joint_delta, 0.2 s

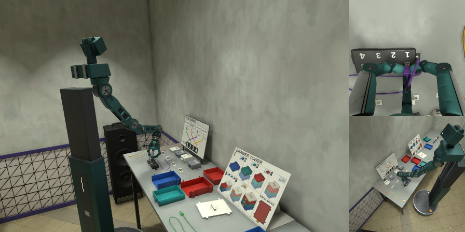R joints 13 28 46 -17 -110 -46, 431 -86 42, -5 19 -98, 89 46 4, 11, tips 0 -15 138, 15 8 138, -8 4 135. Torso joints 822. Base. Camera -968 -1318 825, 79 56 -23, 56 -82 -6

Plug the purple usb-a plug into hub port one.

R502499503498501500489t500507495i490494493m503498497
